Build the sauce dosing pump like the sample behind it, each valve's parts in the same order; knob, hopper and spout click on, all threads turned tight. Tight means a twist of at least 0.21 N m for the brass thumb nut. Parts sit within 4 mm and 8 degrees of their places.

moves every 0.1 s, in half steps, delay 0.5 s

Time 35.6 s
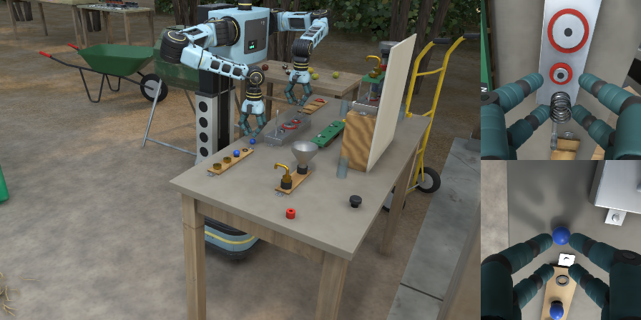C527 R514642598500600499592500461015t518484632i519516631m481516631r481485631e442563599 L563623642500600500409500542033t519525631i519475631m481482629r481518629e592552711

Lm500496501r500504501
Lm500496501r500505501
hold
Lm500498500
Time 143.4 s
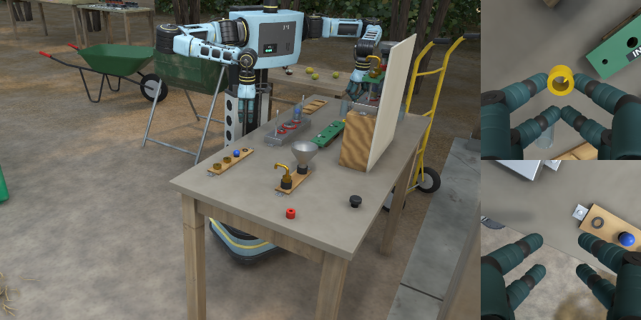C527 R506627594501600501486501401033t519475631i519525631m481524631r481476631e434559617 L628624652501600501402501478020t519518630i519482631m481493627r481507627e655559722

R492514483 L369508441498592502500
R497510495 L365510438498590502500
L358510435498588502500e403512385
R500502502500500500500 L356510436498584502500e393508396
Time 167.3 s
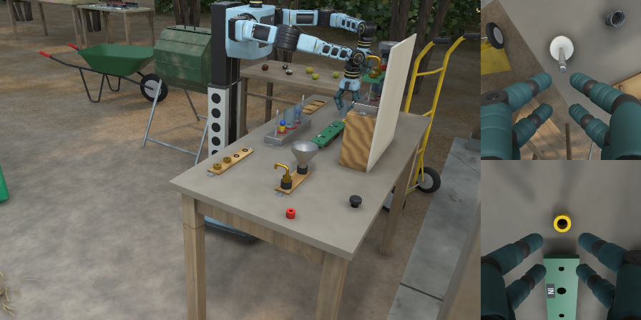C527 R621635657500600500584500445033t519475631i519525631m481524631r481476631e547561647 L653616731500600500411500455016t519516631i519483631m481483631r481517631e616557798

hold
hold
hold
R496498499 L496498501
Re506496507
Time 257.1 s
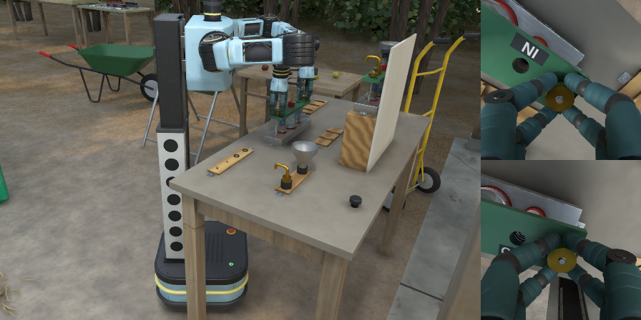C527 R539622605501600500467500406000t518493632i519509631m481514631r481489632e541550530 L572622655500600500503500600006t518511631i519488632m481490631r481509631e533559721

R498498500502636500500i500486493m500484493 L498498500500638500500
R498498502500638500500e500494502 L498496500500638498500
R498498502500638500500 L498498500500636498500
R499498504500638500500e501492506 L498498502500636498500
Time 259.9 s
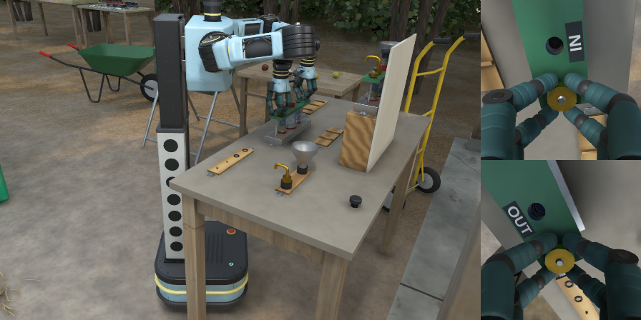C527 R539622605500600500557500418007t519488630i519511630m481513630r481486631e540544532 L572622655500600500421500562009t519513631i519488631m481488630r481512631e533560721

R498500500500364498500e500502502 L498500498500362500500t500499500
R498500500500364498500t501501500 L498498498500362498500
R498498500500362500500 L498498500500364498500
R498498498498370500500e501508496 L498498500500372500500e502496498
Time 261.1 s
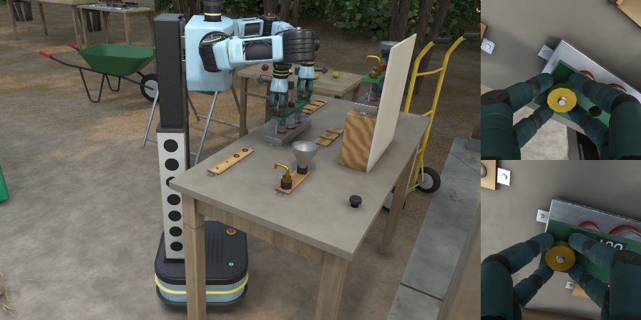C527 R539622605500600500529500596014t519485631i519515631m481515631r481484632e541547531 L572622655500600500501500400014t518515631i519485631m481485631r481515631e533559721

R498500500500366500500 L498500498500366500500
R498500500500364498500e500502502 L498500498500364500500
R498498500500364498500 L498500498500362500500
R498500498498364498500e500500502 L498498500500362500500e504496497
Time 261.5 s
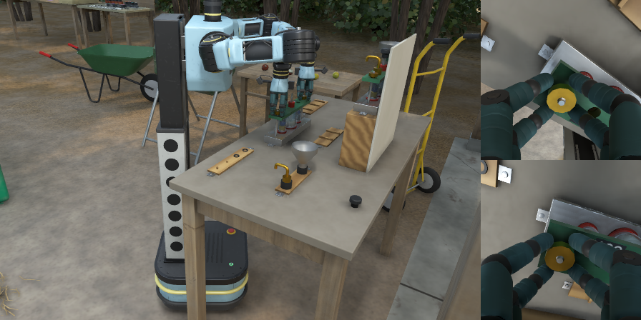C527 R539622605500600500522500598014t519485631i519515631m481515631r481484632e541548531 L572622655500600500508500400014t518515631i519485631m481485631r481515631e533559721

R498498498498362500500 L498498500500362500500
R498500498498362500500i500499500 L498498500500364500500
R498500500500364500500e500500502 L498500498500364502500
R498500500500364500500 L498500498500364502500
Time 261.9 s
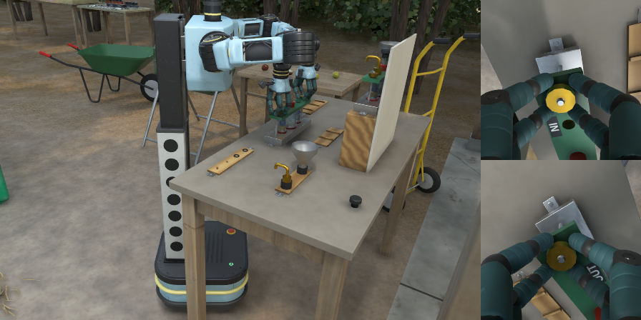C527 R539622605500600500447500585014t519485631i519515631m481515631r481484632e541548531 L572622655500600500576500435014t518515631i519485631m481485631r481515631e533560721

R498498500500364500500 L498498498500364500500
R498498498500362500500 L498498500500364500500
R498500498500364498500t500505500i500496500m500495500r500506499e500502498 L498498500500364500500t500494500i500505500m500504500r500495500e502496498
R498500498500364498500 L498498500500362500500
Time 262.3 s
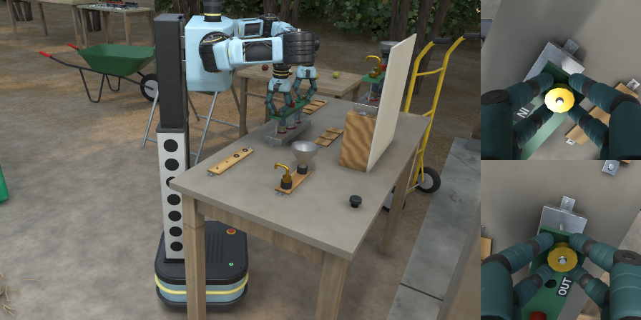C527 R539622605500600500401500517014t519485631i519516631m481515631r481484632e541549531 L572622655501600500599500513014t518515631i519485631m481485631r481515631e533559721

R498498500500378498500t500505500i500496500r500506500 L498498498500378500500t500494500i500505500m500504500r500495500
R500498500500456500500t499505500i500496500m500495500r500505500 L498500498500456500500t500499500i500499500m500504500r500495500
R502500498500544500500t499505500i500496500m500495500r500505500e500498500 L500500498500544500500m500499500r500495500
R502500498500608500500t500505500i500501500m500494500r500503500 L500500500500608500500m500499500r500495500
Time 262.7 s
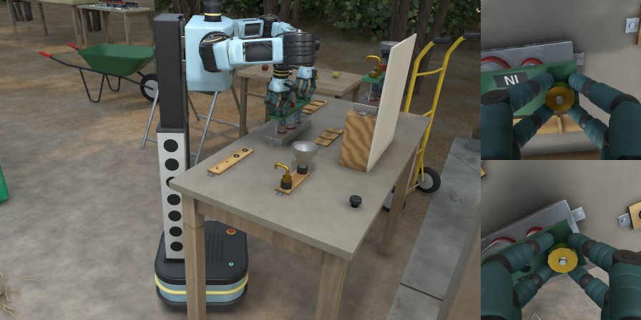C527 R539622605500600500421500438013t519485631i519515631m481515631r481484632e541549531 L572622655500600500557500582014t518515631i519485631m481485631r481515631e533560721

R500500498500632500500i500502500m500493499r500499500 L500500500500632500500t500496498i500505498m500504498r500496498
R500500500502638500500t500504498i500494498m500492496r500507497e500498498 L498500500500636500500t500492497i500512496m500511496r500491495
R500500498502640500500t500508496i500486495m500486493r500513494 L498500498500636500500t500489495i500518493m500516493r500486492
R500500498500640500500t499511494i500481492m500482490r500518491e500494500 L498498498500636500500i500516493m500516493r500486492
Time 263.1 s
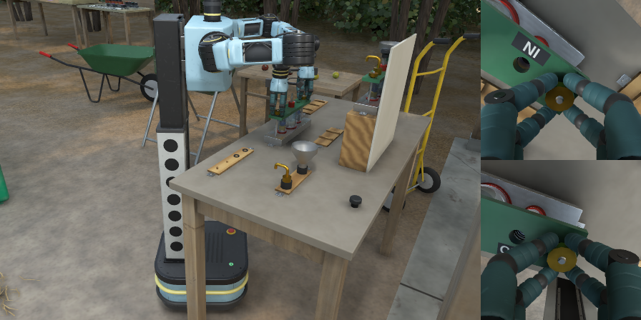C527 R539622605500600500477500403004t519491631i519511631m481511631r481490631e541550531 L572622655500600500493500600004t518510632i519489631m481488631r481510631e533559721

R500498498500638500500r500516492 L498498498500638500500t500492496
R500498500500638500500e499490504 L498498500500638498500e504494499
R500498500500638500500i500486493 L498498500500638498500
R498498500500640500500m500484492 L498496500500636498500t499493497
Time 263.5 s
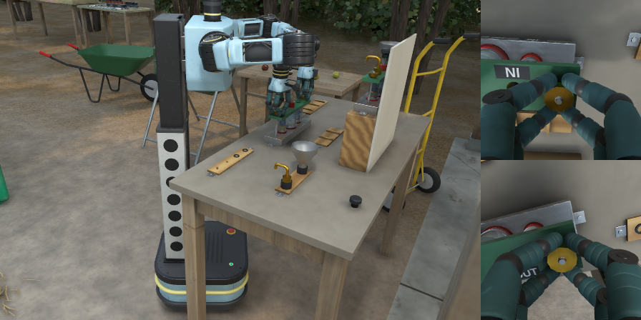C527 R539622605500600500420500440000t519494631i519511631m481509632r481492631e541549531 L572622655500600500559500581002t519507630i519489631m481490630r481507631e533560721

R500498500500640500500 L498498500500636500500
R500498502502638500500e500498498 L498498500500636500500i500513494r500486493
R500498502502638500500 L498498502500638500500
R500498502502638500500e498492502 L498498502500638500500
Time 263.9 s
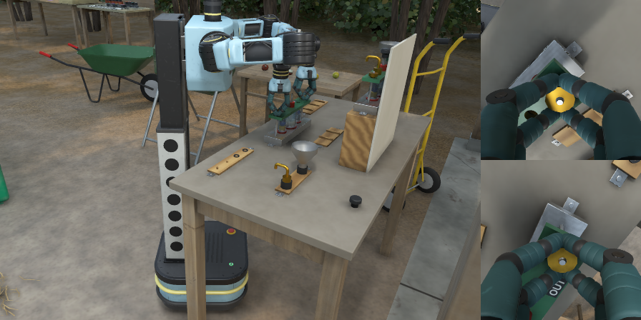C527 R539622605500600500402500519000t519497630i519506630m481507631r481496630e541549531 L572622655500600500599500510000t519504629i519492630m481493629r481506630e533560721

R500498502500638500500 L498498502500638500500
R500498502500638500500 L500498502500636498500
R502498502500638500500e500494502 L500498502500636498500e498494498
R502498502500640500500 L500498502500636500500
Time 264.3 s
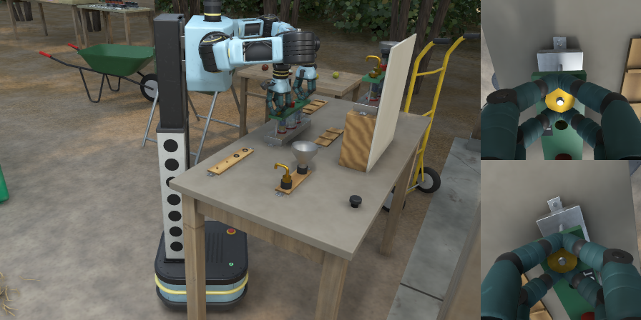C527 R539623604500600500449500586000t519497630i519506630m481507631r481496630e541548531 L572622655500600500574500433000t519503629i519493630m481493629r481506630e533559720

R502498502500640498500 L500498502500638500500
R502498502502640498500e498492502 L500498500500638500500
R502498502502638498500 L500498500500636500500
R502498500502638500500 L500498502500636500500
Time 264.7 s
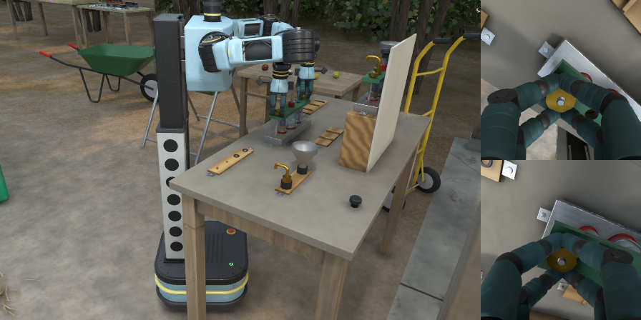C527 R539623605500600500528500596000t519497630i519506630m481506630r481496630e541547531 L572622655500600500500500400000t519503629i519494630m481493629r481506630e533560720

R502498500502638500500 L500498502500636500500
R502498500500640500500e498490502 L500498502500638500500e502496502
R502498500500640500500r500514493 L500498502500638500500
R502498500500638500500t499504498i500492496m500491496r500508496 L500498502500636500500t499498499i500508496m500507496r500491495
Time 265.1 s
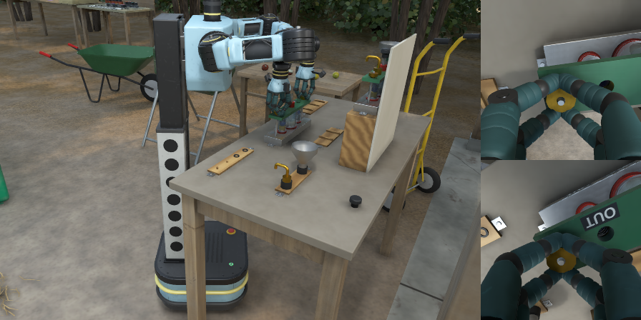C527 R539623605500600500590500543000t519497630i519505630m481506630r481496630e541547532 L572623655500600500426500433000t519503629i519494630m481494629r481506630e533559720

R502498500500624498500t499495500i500502499m500501499r500498499 L500498502500620500500t499506501i500498500m500498500r500501499
R502498500500546498500t499489501i500509501m500509501r500490501 L500498500500544500500t499511502i500492501m500492501r500508500
R502498500500458498500t499490501i500510502m500510501r500490501e500498500 L500498502500456500500t499511502i500491501m500491502r500509501
R500498502500394500500t499491501i500510502m500510501r500490501 L498498502500392500500t499510502i500491501m500491502r500508501
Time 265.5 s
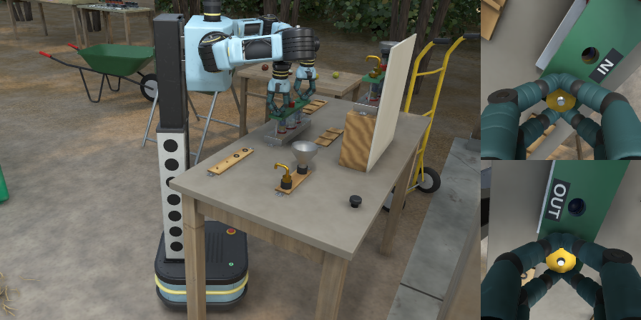C527 R539623605500600500593500462000t519497630i519505630m481506630r481496630e541546532 L572623655500600500400500509000t519503629i519494630m481494629r481506630e533560721

R500500502500370500500t500496500i500505501r500492500 L498498502500368500500t500507501i500495501m500495501
R498500500500364500500t500499500i500502500m500501500r500495500e500506498 L498498500500364500500t500502500i500499500m500499500r500501500e502496498
R498498498500362500500t500501500r500499500 L498498498500364500500t500499500i500501500
R498498498500362500500i500499500m500498500r500502500 L495498497500364500500t500497500r500499500
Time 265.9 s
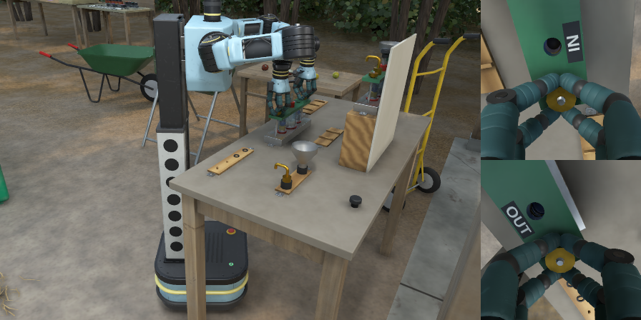C527 R539623605500600500548500412000t519492630i519507629m481508630r481493630e541545532 L572622655500600500428500570000t519508630i519491630m481492629r481509630e533560721

R498498498500364500500t500501500r500503500e500504500 L496500499500364500500t500498500
R498500500500364500500 L498500500500364500500
R498500500500364500500 L498500500500364500500
R498500500500364500500 L498498500500362500500
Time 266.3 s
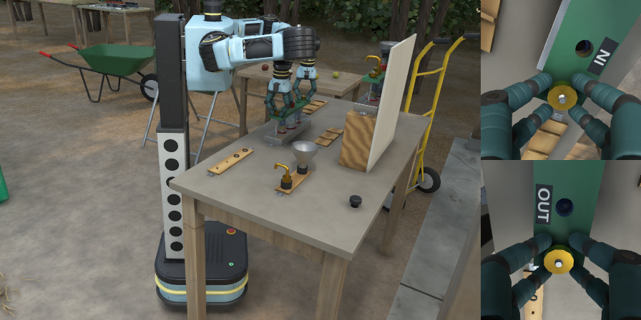C527 R539623605500600500593500464016t518484631i519516631m481517631r481482631e541546532 L572622655500600500400500506018t518518631i519484631m481484631r481516631e533560721

R498500498500364498500e500502500 L498498498502362500500e502496498
R498500498500362498500 L498498498502364500500
R498498498498362498500 L498498498502364500500
R498498500498364500500 L498500498500364500500
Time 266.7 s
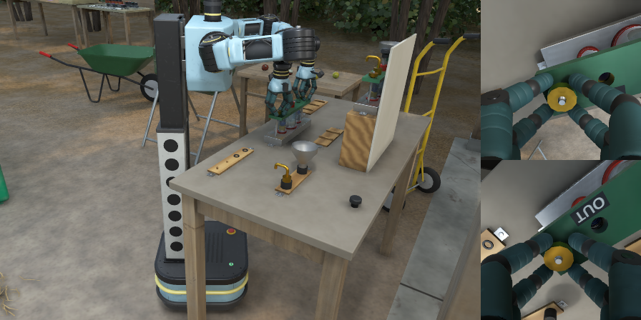C527 R539622605500600500589500545014t518485631i519515631m481515631r481484631e541546531 L572622655500600500428500431014t518515631i519485631m481484631r481515631e533560721

R498498500498364500500e501500504 L498500500500362500500
R498500500500364500500 L498500500500362498500e500498500
R498500498500362500500 L498498500500364500500
R498500498500364500500 L498498498500364500500
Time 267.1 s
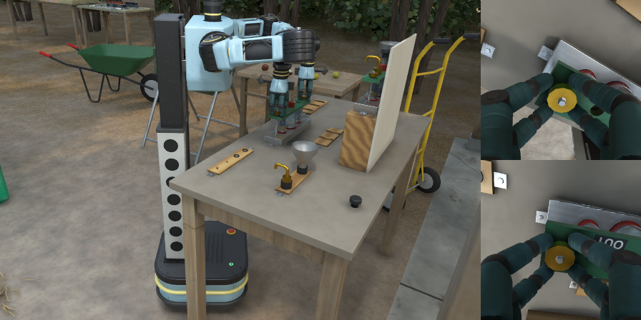C527 R539623605501600500527499596014t519485631i519515631m481515631r481485631e541547531 L572622655500600500503500400014t518515631i519485631m481484631r481515631e533559721

R498500498500364498500 L498498498500364500500
R498498500500364498500e500506498 L498498498500364500500e502498498
R498498500500370498500 L498498500500370500500
R498500500498408500500 L498500500500410500500
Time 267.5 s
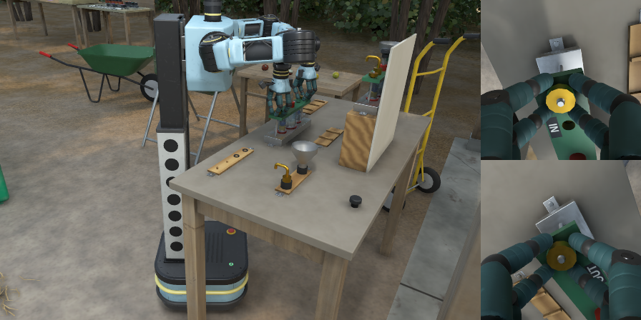C527 R539623605500600500447500585014t518485631i519515631m481515631r481485631e541548531 L572623655500600500577500436014t518515631i519485631m481484631r481515631e533560721

L498498500500454500500
R498500498500486500500 L498500498
hold
hold
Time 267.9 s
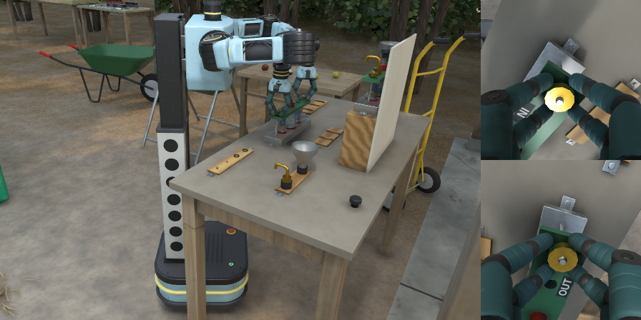C527 R539623605500600500402500517014t518485631i519515631m481515631r481485631e541549531 L572622655500600500599500513014t518515631i519485631m481484631r481515631e533560721

R498498500500454500500 L498498500500454500500
R498498500500408500500e500498502 L498498500500408500500
R498500500500374500500 L498498500500374500500
R498500498500366498500t500505500i500494500m500494500r500505500 L498500498500366500500t500494500i500505500m500505500r500495500
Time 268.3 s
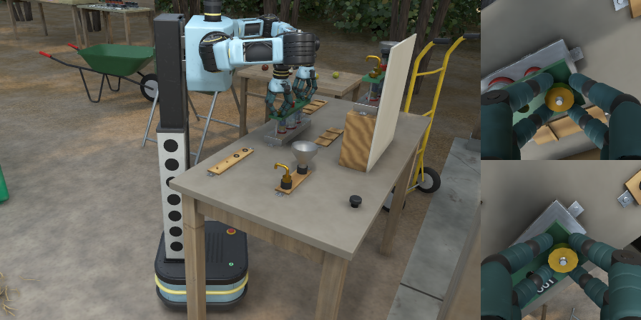C527 R539623605500600500403500477014t518485631i519515631m481515631r481485631e541549531 L572622655500600500586500551014t518515631i519485631m481484631r481515631e533559721

R498500498500364498500m500499500e500506500 L498500498500364500500e502498498
R498498498500378498500t500505500i500494500r500505500 L498498498500378500500t500494500i500505500r500495500
R500498500500452500500t500505500i500494500 L498498500500452500500t500499500i500502500m500505500r500495500
R500500498500536500500t500505500i500494500r500500499e500498500 L500498500500536500500i500499500m500499500r500495500
